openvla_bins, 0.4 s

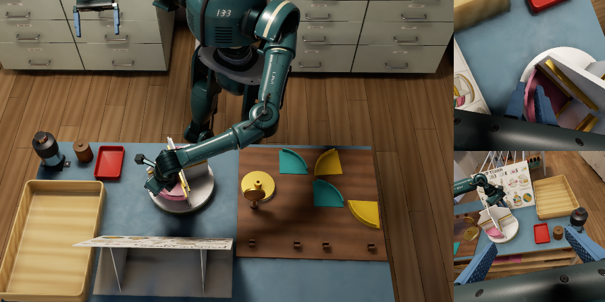R -407 -376 1630, 7 100 -1, -100 7 1, 110. L -216 115 1635, -25 37 89, 62 -65 44, 17. Base. Camera 1527, -2 -57 -82

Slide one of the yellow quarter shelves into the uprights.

128 128 128 128 128 128 255 157 122 66 133 144 97 69 128 128 128
